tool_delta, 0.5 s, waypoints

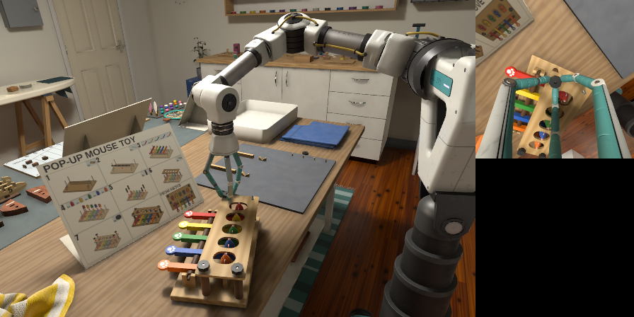R -53 504 794, 0 100 1, 96 0 -26, 21, tips 0 -17 199, 17 10 199, -12 9 199. Base. Camera 612, -2 44 90, 100 4 0

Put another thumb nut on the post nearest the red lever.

R502497500499500654485t500511497i480491493m514492495
